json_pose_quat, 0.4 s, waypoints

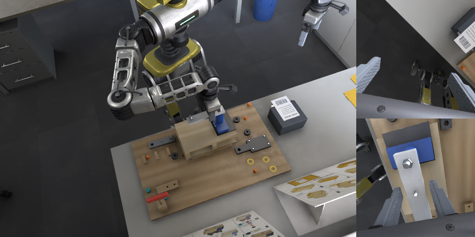R 396 -145 216, 0 1 -100, 93 -36 0, 44. L 431 363 310, 1 0 -100, 17 -99 0, 110. Base. Camera 833 -533 1109, -47 27 -84, 62 78 -10
{"right": {"position": [0.396, -0.145, 0.216], "rotation": [0.002, -0.826, -0.564, -0.002], "gripper": 0.044}, "left": {"position": [0.431, 0.363, 0.310], "rotation": [0.001, 0.996, 0.085, 0.004], "gripper": 0.110}, "base": [0.000, 0.000, 0.000]}

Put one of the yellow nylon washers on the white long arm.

{"right": {"position": [0.396, -0.152, 0.251], "rotation": [0.001, -0.826, -0.564, -0.002]}, "left": {"rotation": [0.000, 0.996, 0.085, 0.003]}}
